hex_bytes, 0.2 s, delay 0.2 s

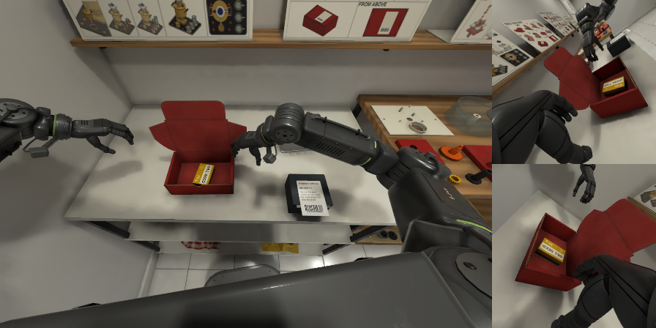R 2 440 340, 0 100 2, -90 -1 44, 71, tips 12 -2 104, 18 81 106, 3 81 105, -11 81 102, -23 81 89. L -385 401 357, 21 97 11, -85 24 -47, 48, tips 12 -9 104, 18 -70 105, 3 -70 105, -10 -71 102, -23 -72 92. Base. Head -8 54. Camera 1340, 0 81 58, 100 0 0

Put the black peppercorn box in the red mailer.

6275F37F280380E9461F68008008008008008008008008008008008008008008008057FC7FE80080080065B800800800800800800800800800800800800800800800800800800800800
